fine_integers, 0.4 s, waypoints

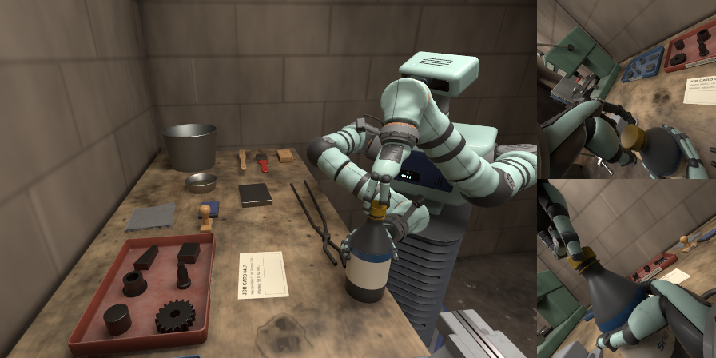R 663 26 95, 90 42 -8, 42 -91 1, 71, tips 20 1 105, 22 86 103, 7 83 106. L 655 19 200, 0 1 -100, -98 -19 0, 18, tips -1 -19 105, 26 -61 105, 6 -37 58. Camera 1140 152 455, -72 -57 -40, -62 78 -1
66264,2588,9465,-20660,-4659,-19117,7114,2010,104,10547,2186,8623,10305,690,8333,10559,65505,1895,19991,-24187,19981,44,1806,-80,-1869,10488,2607,-6128,10546,562,-3741,5808

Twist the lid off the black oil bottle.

66396,2543,8177,-20623,-4430,-18986,5604,1597,4596,9921,1681,5880,10537,417,6426,10384,65747,1899,19819,-24200,19988,75,0,752,-3961,10238,2052,-4171,10079,563,-3743,5738
